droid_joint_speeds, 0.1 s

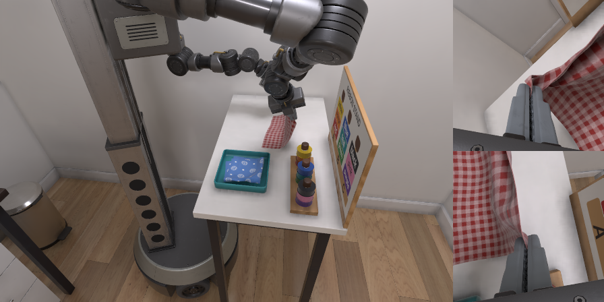R joints 77 29 -124 112 -25 -44 -102, 484 -127 925, 44 28 -86, 88 -35 33, 2. L joints 5 7 -33 101 6 -46 131, 549 58 934, 77 -32 -55, -64 -31 -71, 2. Torso joints 907. Base. Camera 122 -893 1451, 11 77 -63, 98 -19 -6

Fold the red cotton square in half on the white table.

[-0.06, -0.09, 0.00, -0.35, -0.03, 0.12, -0.04, 1.00, 0.21, -0.15, 0.08, -0.42, -0.16, 0.03, 0.09, 0.98, 0.000, 0.000, 0.000, 0.00]
